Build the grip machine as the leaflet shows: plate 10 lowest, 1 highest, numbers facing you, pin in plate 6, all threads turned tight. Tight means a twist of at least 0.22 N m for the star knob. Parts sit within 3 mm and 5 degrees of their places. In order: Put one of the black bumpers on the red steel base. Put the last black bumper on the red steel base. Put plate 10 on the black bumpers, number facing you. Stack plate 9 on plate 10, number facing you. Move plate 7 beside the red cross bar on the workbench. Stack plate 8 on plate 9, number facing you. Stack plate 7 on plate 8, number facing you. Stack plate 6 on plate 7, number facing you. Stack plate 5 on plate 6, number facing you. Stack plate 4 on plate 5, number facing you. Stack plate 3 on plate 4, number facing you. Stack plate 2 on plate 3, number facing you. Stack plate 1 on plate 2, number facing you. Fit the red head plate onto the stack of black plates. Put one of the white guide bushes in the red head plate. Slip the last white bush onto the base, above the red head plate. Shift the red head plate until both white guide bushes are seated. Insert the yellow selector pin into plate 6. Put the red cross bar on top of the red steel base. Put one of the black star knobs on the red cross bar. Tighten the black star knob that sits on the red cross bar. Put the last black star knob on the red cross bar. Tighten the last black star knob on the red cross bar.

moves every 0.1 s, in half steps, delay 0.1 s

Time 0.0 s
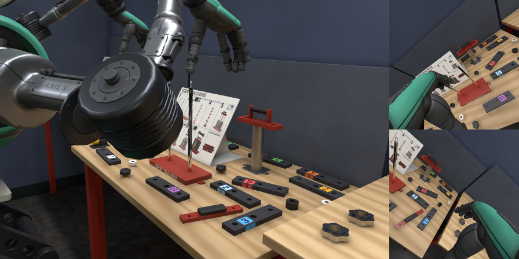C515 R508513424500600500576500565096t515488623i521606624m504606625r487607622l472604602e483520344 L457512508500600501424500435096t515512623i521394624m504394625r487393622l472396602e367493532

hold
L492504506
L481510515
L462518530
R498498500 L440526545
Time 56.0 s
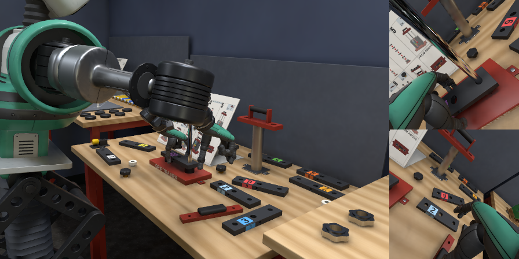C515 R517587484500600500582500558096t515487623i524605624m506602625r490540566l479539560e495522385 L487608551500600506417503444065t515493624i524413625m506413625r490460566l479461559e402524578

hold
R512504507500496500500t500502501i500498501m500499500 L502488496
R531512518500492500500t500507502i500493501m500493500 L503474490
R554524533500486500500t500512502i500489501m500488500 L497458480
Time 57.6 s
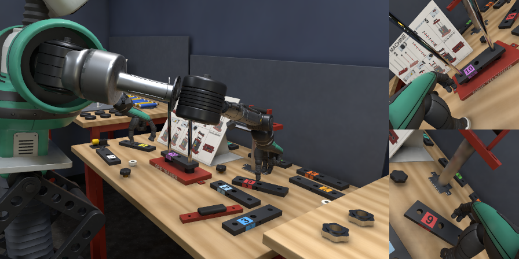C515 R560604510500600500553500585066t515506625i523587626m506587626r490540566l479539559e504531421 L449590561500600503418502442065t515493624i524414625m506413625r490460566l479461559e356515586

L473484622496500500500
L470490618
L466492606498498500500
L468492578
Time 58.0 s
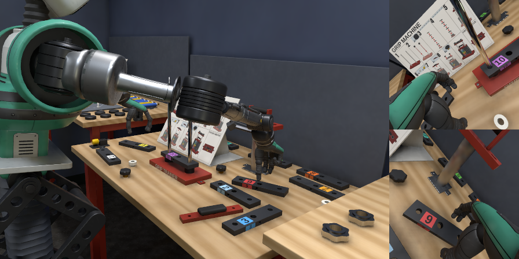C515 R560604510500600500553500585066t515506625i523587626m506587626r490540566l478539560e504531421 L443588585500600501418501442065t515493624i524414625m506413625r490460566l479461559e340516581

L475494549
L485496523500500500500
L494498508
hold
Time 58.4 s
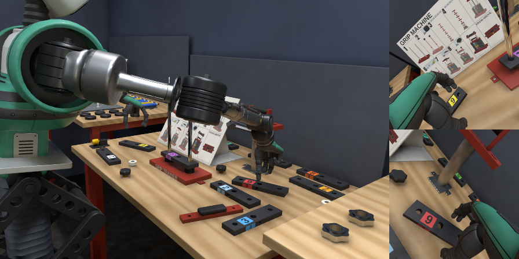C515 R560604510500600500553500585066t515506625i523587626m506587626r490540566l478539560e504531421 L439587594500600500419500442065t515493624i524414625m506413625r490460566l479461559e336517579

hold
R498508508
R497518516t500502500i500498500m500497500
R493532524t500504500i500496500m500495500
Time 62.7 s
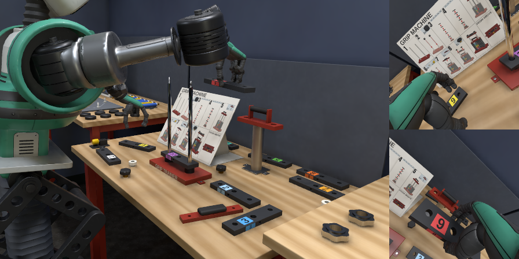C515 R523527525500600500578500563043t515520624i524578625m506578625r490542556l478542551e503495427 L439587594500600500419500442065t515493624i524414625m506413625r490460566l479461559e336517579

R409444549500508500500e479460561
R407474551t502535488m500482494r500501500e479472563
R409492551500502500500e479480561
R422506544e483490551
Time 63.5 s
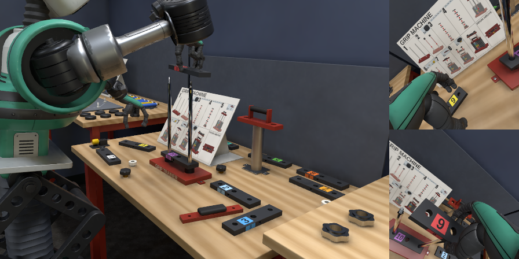C515 R493523543500600499581501558043t515520624i524578625m506578625r490543556l478542550e496489447 L439587594500600500419500442065t515493624i524414625m506413625r490460566l479461559e336517579

hold
hold
hold
hold
R496490496
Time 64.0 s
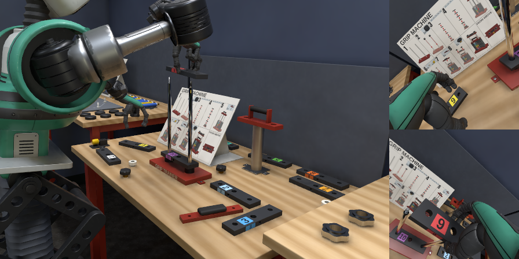C515 R492523543500600500581501558043t515520624i524578625m506578625r490543556l478542550e496489447 L439587594500600500419500442065t515493624i524414625m506413625r490460566l479461559e336517579

hold
hold
hold
R492494506500500498500
R487498515498500496500
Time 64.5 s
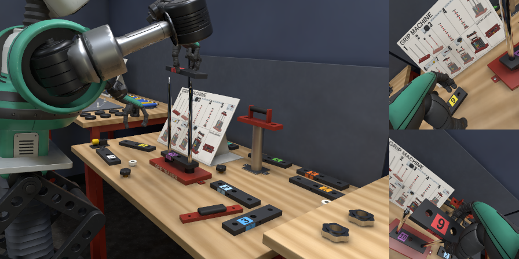C515 R492523543500600500581501558043t515520624i524578625m506578625r490543556l478542550e496489448 L439587594500600500419500442065t515493624i524414625m506413625r490460566l479461559e336517579

R477504527498498492500
R474506535495498488500
R474510533495498490500
R481510525498500492500
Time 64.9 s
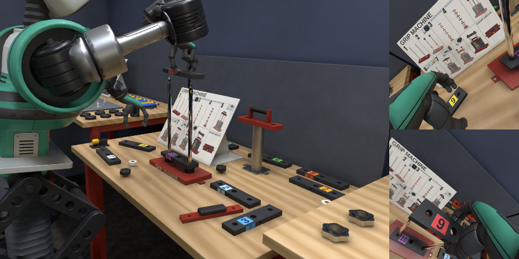C515 R488526549506600497580497559043t514520624i524578625m506578625r490543556l478542550e492488456 L439587594500600500419500442065t515493624i524414625m506413625r490460566l479461559e336517579

R489514511
R496518500
R498522496e504506498
R498520498e502504500
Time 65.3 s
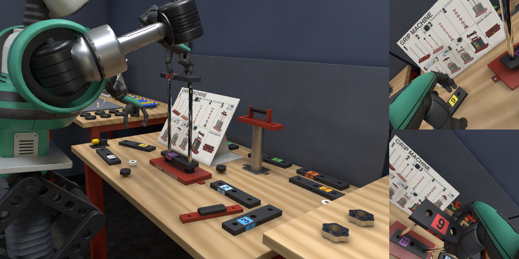C515 R486531552508600496580496559043t514520624i524578625m506578625r490543556l478542550e492490458 L439587594500600500419500442065t515493624i524414625m506413625r490460566l479461559e336517579

R498514500e502502498
R498510500
hold
hold
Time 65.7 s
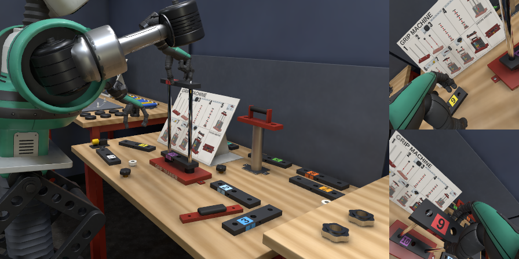C515 R486535552508600496581496559043t514520624i524578625m506578625r490543556l478542550e492491458 L439587594500600500419500442065t515493624i524414625m506413625r490460566l479461559e336516579

hold
hold
hold
R498506498
R498522498
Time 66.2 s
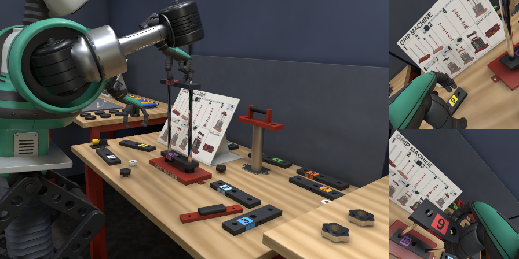C515 R486536552508600496580496559043t514520624i524578625m506578625r490543556l478542550e492491458 L439587594500600500419500442065t515493624i524414625m506413625r490460566l479461559e336516579

R498548498
R498566498
R496580498e506530506
R496584498500498498500e504530508
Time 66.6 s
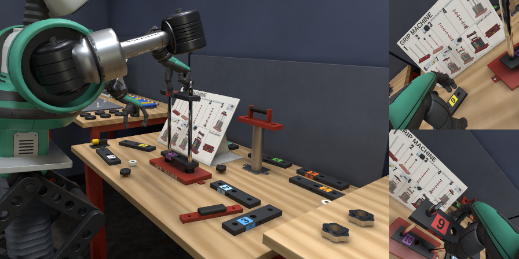C515 R486550552508600496581496559043t514520624i524578625m506578625r490543556l478542550e494497459 L439587594500600500419500442065t515493624i524414625m506413625r490460566l479461559e336516579

R496586498e503536512
R496586498e503542512
R496586498e501540512
R496588498e499540512
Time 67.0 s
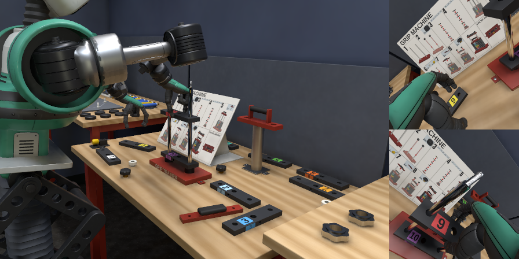C515 R486569552508600496580496560043t514520624i524578625m506578625r490543556l478542550e495505461 L439587594500600500419500442065t515493624i524414625m506413625r490460566l479461559e336517579

R496586498t504533489i498481496m500482495e499542510
R496586498e495544514
R496586498e493544514
R494582498e491544515
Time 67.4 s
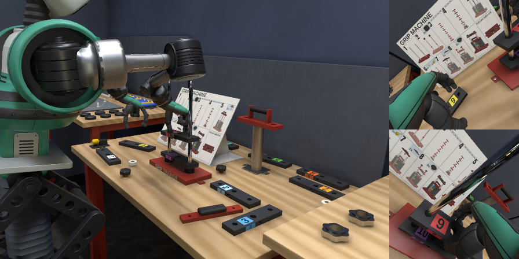C515 R486589552508600495580496560043t514520624i523578625m507578626r490543556l478542550e494515464 L439587594500600500419500442065t515493624i524414625m506413625r490460566l479461559e336517579

R494570498500500498500e491538513
R494556496e491532511
R494536498e492522508
R496522498t503525493i498485497m500486496e496510504
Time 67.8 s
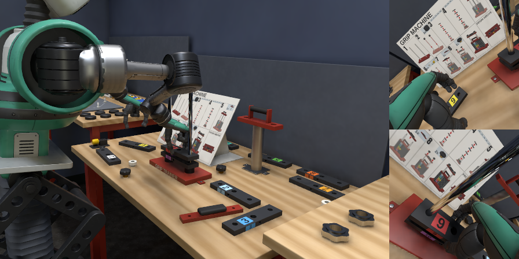C515 R487602552509599495580495560043t514521624i523579625m507579626r490543556l478542550e492522466 L439587594500600500419500442065t515493624i524414625m506413625r490460566l479461559e336517579

R496510498t501509499i499495500m500495499
Rt500499500i500501500m500501500
Rt500499500i500501500
Rt500498500i500501500m500501500
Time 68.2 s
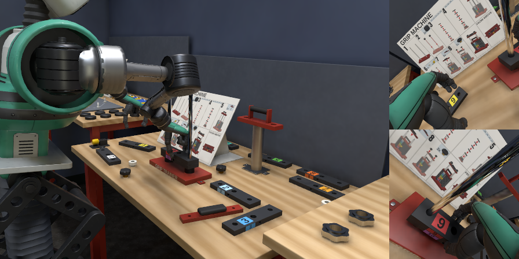C515 R486603552509599496580495560047t514519624i523581626m507581626r490543556l478542550e492522466 L439587594500600500419500442065t515493624i524414625m506413625r490460566l479461559e336517579

Rt500498500i500501500m500501500
R498500498t500493500i500505500m500505500r500499501l500499501
Rt501488500i500510500m500510499r500498504l501497503
Rt501491500m499508499r500499504l500499504
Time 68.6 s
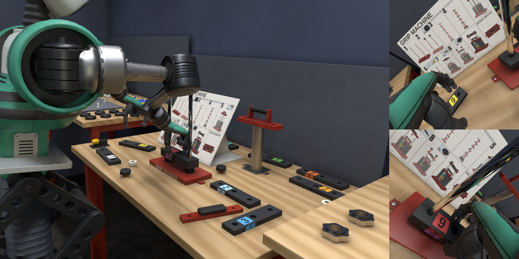C515 R486603552509599495580495560060t514512624i523587626m507587626r490541558l478540552e492522466 L439587594500600500419500442065t515493624i524414625m506413625r490460566l479461559e336517579

Ri500502500m499502500r500499507l501499503
Ri500497500m500496500l501500505
Ri500496500m500496500r500499505
Rr500500502l500500503
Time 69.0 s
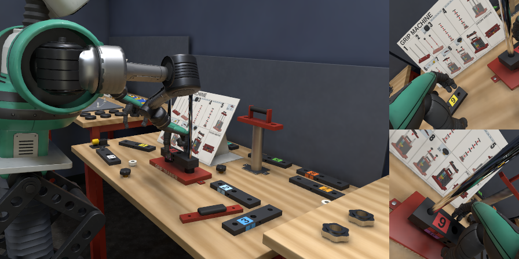C515 R486603552509599495580495560065t515507624i523588626m506587625r490540565l479539558e492522466 L439587594500600500419500442065t515493624i524414625m506413625r490460566l479461559e336517579

Rr500500501l500500502
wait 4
R500500500
hold
R500500500
hold
hold
R496488504
R492472506500500502500
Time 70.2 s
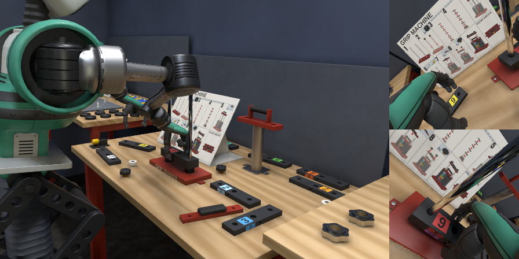C515 R486603552509599495580495560065t515507624i523587626m506587625r490540566l479539559e492522466 L439587594500600500419500442065t515493624i524414625m506413625r490460566l479461559e336517579

R480456501
R466450492
R449450477502500500500e504470496
R442456463502498500500e507468490
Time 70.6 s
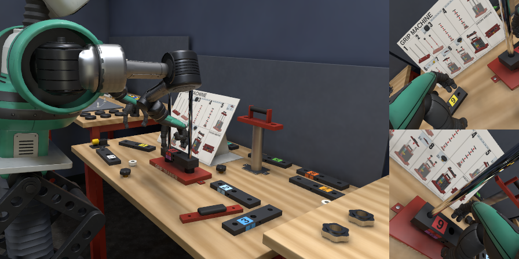C515 R480595551508600496580496560065t515507624i523587626m506587625r490540566l479539559e492517466 L439587594500600500419500442065t515493624i524414625m506413625r490460566l479461559e336517579

R455456444500490502500e522466467
R474456425500482504500e537464440
R501454406500472504500e549460403
R522452393500466504500e553458367
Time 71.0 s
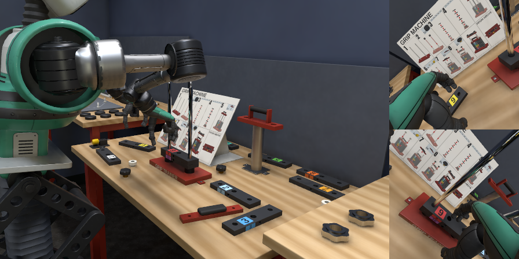C515 R472586538507600498574496567065t515507624i523587626m506587625r490540566l479539559e499510454 L439587594500600500419500442065t515493624i524414625m506413625r490460566l479461559e336517579

R540450386498466504500e544460343
R550452385498466504500e527470326
R562456392498466504500e506480317
R575462398498468506500e484490315
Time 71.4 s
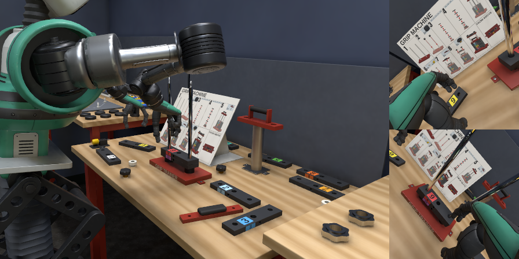C515 R480576515506600500556497583065t515507624i523587626m506587625r490540566l479539559e505503419 L439587594500600500419500442065t515493624i524414625m506413625r490460566l479461559e336517579

R583470409498470506500
R588476421498470504500
R590484433496472504500
R591486443498474504500
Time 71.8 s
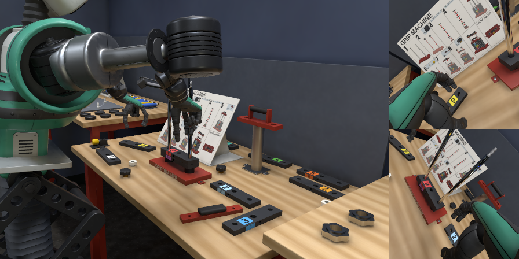C515 R497569497502600501536499593065t515507624i523587626m506587625r490540566l479539559e497506389 L439587594500600500419500442065t515493624i524414625m506413625r490460566l479461559e336516579

R587490447498474504500
R577492450498476502500
R558494461498482502500
R539494474498488502500
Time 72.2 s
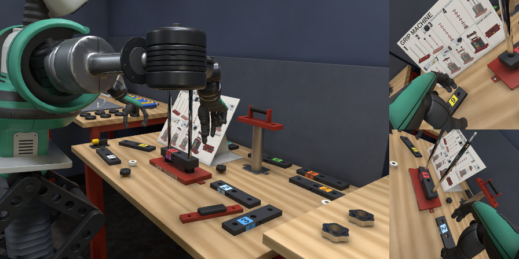C515 R514567487500600501520500598065t515507624i523587626m506587625r490540566l479539559e492509381 L439587594500600500419500442065t515493624i524414625m506413625r490460566l479461559e336516579

R519496487
hold
hold
hold
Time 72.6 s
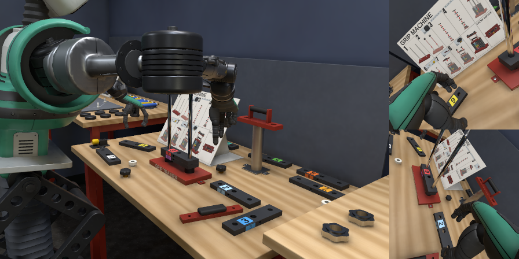C515 R517567484499600500517500599065t515507624i523587626m506587625r490540566l479539559e492510380 L439587594500600500419500442065t515493624i524414625m506413625r490460566l479461559e336516579

B501500505
B505499518
B511499535
B515498551
R504502504 B517498560
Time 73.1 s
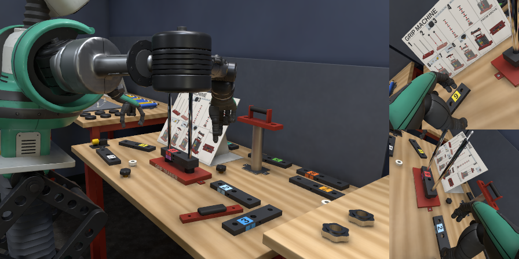C515 R518566494500600500510500600065t515507624i523587626m506587625r490540566l479539559e502509392 L432586598500600501423501436065t515493624i524414625m506413625r490460566l479461559e329516576

B518498562
B516498555
B512498543
B507499526
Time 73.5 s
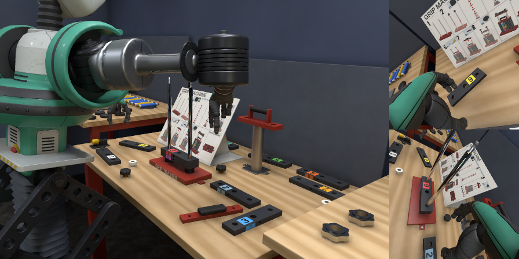C515 R517567519499600499493501600065t515507624i523587626m506587625r490540566l479539559e517509413 L415587607500600500435500424065t515493624i524414625m506413625r490460566l479461559e317516568

hold
hold
hold
hold
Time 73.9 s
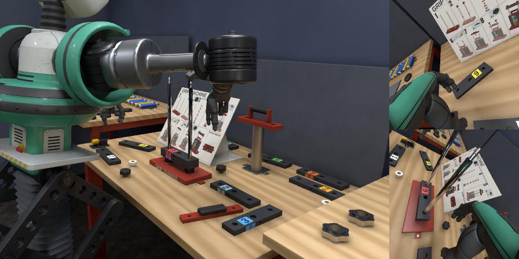C515 R516567523499600500490500600065t515507624i523587626m506587625r490540566l479539559e519509416 L411586608500600500437500422065t515493624i524414625m506413625r490460566l479461559e316516567

hold
R516506495t500499500m500501500
R535512486
R565522476500504500500
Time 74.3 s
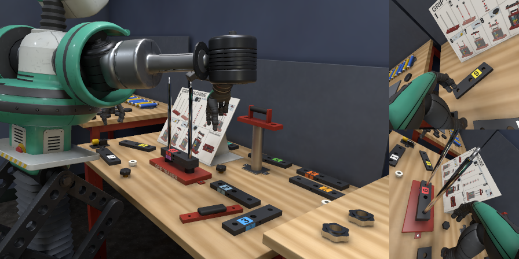C515 R518567522500600500490500600065t515507624i523587626m506587625r490540566l479539559e518510415 L412587608500600500437500422065t515493624i524414625m506413625r490460566l479461559e316516567

R586532469500508498500
R602538466500518494500
R606542466499528490500
R608544468499538486500
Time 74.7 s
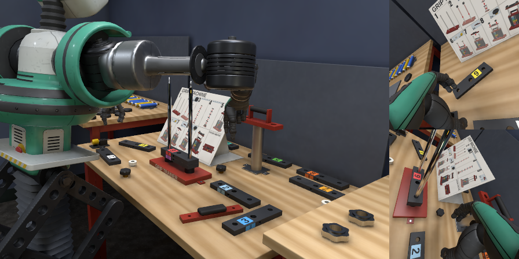C515 R537574516502600500499500600066t515506624i523587626m506587625r490540566l479539559e517513412 L412587608500600500437500422065t515493624i524414625m506413625r490460566l479461559e316516567

R609546470499546482500
R607550476497550482500e507496514
R607552482495552482500
R608552490493552480500
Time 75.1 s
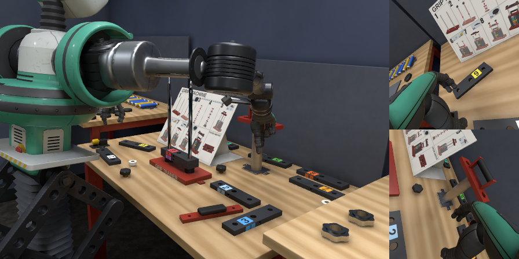C515 R560585510511599495532501595066t515506624i523587626m506587625r490540566l479539559e519513415 L412586608500600501437500422065t515493624i524414625m506413625r490460566l479461559e316516567

R606558496491554480500
R606556504491558480500
R607554510489558481500
R601544519489550483500
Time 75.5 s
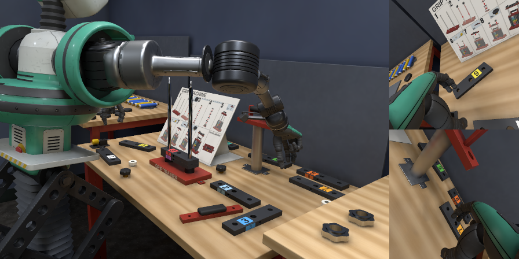C515 R583596508518597482566502575066t515506624i523587626m506587625r490540566l479539559e523515433 L412587608500600501437500422065t515493624i524414625m506413625r490460566l479461559e316516567

R591534521491540486500
R569520518494526492500
R545510514498512496500
R523502509500504496500
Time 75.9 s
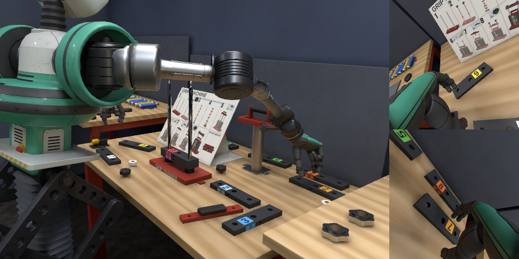C515 R600603511518594471583501556066t515506624i523587626m506587625r490540566l479539559e523522452 L412587608500600500437500422065t515493624i524414625m506413625r490460566l479461559e316516567

hold
hold
hold
hold
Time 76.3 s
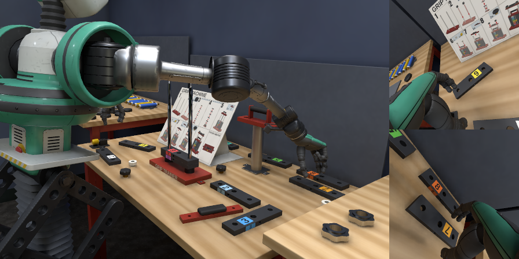C515 R602603512519594471583500555066t515506624i523587626m506587625r490540566l479539559e522523453 L412587608500600500437500422065t515493624i524414625m506413625r490460566l479461559e316516567

hold
R500498502
hold
R500500502
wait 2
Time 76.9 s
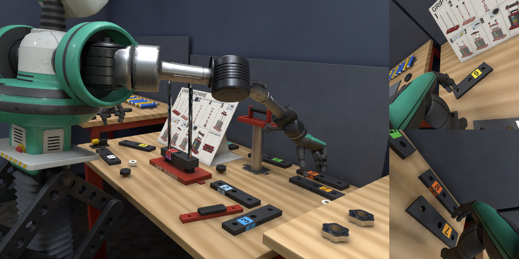C515 R602603512519594471583500555066t515506624i523587626m506587625r490540566l479539559e522523454 L412587608500600500437500422065t515493624i524414625m506413625r490460566l479461559e316516567

R504510504
R509522510t500503500i500499500m500497500
R511536515t500505500i500497500m500495500
R513544519t500505500i500496500m500495500
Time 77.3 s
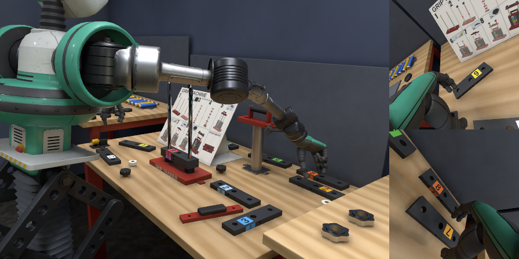C515 R604606514519594471583500555063t515508624i523586626m506586625r490540566l479539559e521527459 L412587608500600500437500422065t515493624i524414625m506413625r490460566l479461559e316516567

R511548511t500505500i500496500m500495500
R506542504500500500500t500504500i500496500m500495500
R504530496t500504500i500496500m500495500
R502518496t500504500i501496500m500495500
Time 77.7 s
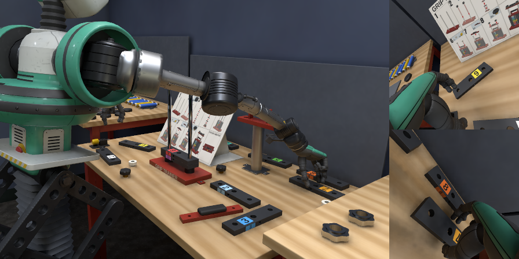C515 R606615516519594471583500555052t515514624i523581626m506579625r490540566l479539559e516536467 L412587608500600500437500422065t515493624i524414625m506413625r490460566l479461559e316516567

R502512496t500504500i501500500m500499500
Rt500504500i500501500m500499500
Rt500499500
Rt501511498i499493499m500493498r500500499l500500499
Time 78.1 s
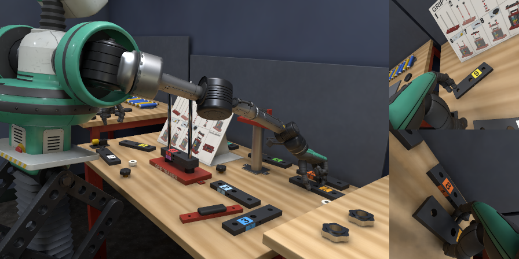C515 R606616516519594472583499555048t515517624i524580626m506580626r490540566l479539559e514538469 L411587608500600500437500422065t515493624i524414625m506413625r490460566l479461559e316516567

Rt502525494i499486498m500486496r500500497l500500497
Rt503535490i499481497m500481495l501500497
Ri499482497r500500497
Rt503535489i499481496m499482495r500500497l501501498
Rl501501498
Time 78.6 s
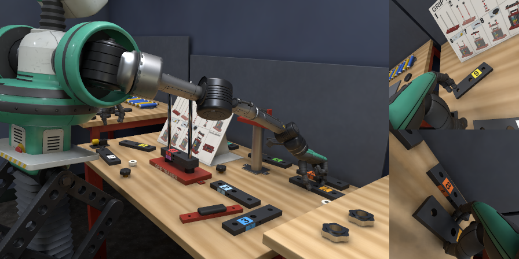C515 R606616516520594472583499555044t515519624i523578625m506578625r490540561l479540555e514538469 L411587608500600500437500422065t515493624i524414625m506413625r490460566l479461559e316516567

Rr500500497l500500498
Ri499482497l500500498
Rr500501497l500500498
hold
R498496498r500501498l500501498
R500488498
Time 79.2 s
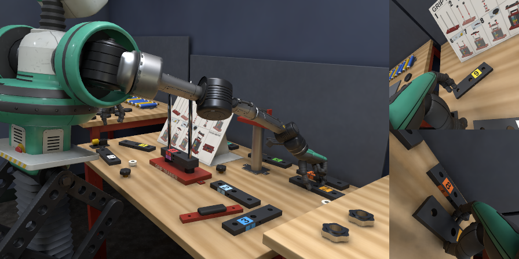C515 R606616516519594472583499555044t515519624i524578625m506578625r490541558l479540552e515537468 L412587608500600500437500422065t515493624i524414625m506413625r490460566l479461559e316516567

R500474498
R496458498500496500500t502534489i498481496r500501499l500501499e526452467
R488446501502490500500
R472450500502482500500
